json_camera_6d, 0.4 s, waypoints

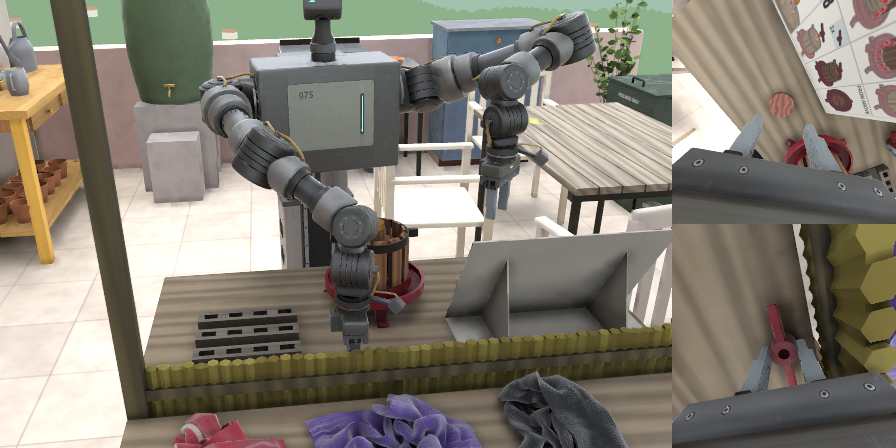R 35 270 1294, 2 91 41, 8 41 -91, 36. L 366 -34 1478, 1 91 41, -60 33 -73, 56. Base. Camera 802, -2 -91 -41
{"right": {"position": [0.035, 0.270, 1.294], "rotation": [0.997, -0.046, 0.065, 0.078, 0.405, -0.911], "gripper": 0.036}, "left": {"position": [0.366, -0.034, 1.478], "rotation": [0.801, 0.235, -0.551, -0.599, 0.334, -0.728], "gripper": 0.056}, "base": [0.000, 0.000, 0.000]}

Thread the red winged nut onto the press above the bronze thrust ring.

{"right": {"position": [0.035, 0.244, 1.288], "rotation": [0.996, -0.047, 0.069, 0.082, 0.405, -0.910], "gripper": 0.001}, "left": {"position": [0.366, -0.034, 1.478], "rotation": [0.801, 0.235, -0.551, -0.599, 0.334, -0.728], "gripper": 0.056}, "base": [0.000, 0.000, 0.000]}
